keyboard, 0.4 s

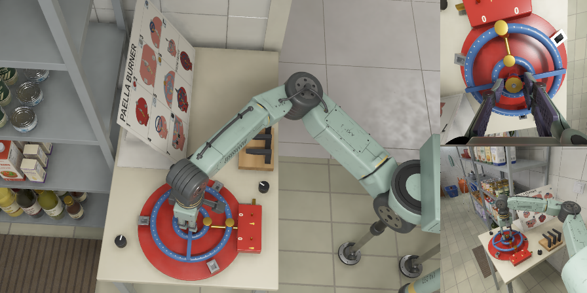R -43 1235 408, 0 100 0, -26 0 -97, 38. Camera 1323, 2 90 44, 100 -3 0

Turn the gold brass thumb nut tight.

> d1 r1 q48
